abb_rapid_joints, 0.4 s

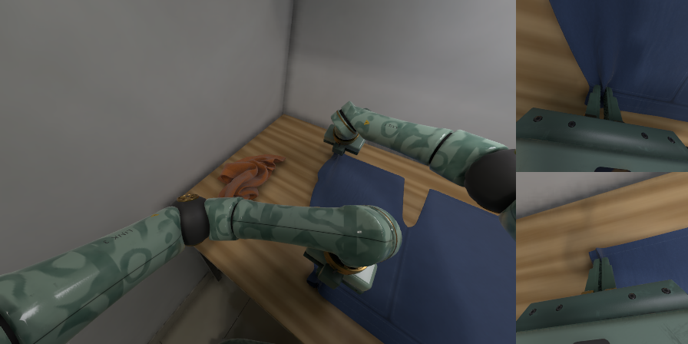R joints 95 20 -97 58 -145 81 -125, 731 -223 818, 44 -25 -86, -50 -86 -1, 2. L joints 68 -10 -81 98 108 -137 122, 324 -124 799, 0 -1 -100, -50 -86 1, 8. Torso joints 227. Base. Head 7 47. Camera 194 9 1259, 67 8 -74, 12 -99 0
T_ROB_R: MoveAbsJ [95.1,20.5,-96.8,58.2,-144.6,80.8,-125.4], vmax, fine, tool0;
T_ROB_R: g_MoveTo 2.2;
T_ROB_L: MoveAbsJ [68.3,-10.4,-81.3,98.1,108.2,-136.6,121.7], vmax, fine, tool0;
T_ROB_L: g_MoveTo 8.3;
Set_torso [226.8];
Set_base [0.0,0.0,0.0];
Set_head [6.9,47.5];

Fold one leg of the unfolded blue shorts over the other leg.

T_ROB_R: MoveAbsJ [99.8,23.7,-97.5,63.8,-143.3,85.2,-126.9], vmax, fine, tool0;
T_ROB_R: g_MoveTo 0.0;
T_ROB_L: MoveAbsJ [70.6,-10.6,-81.3,98.7,110.8,-136.5,123.1], vmax, fine, tool0;
T_ROB_L: g_MoveTo 4.0;
Set_base [0.1,0.2,0.0];
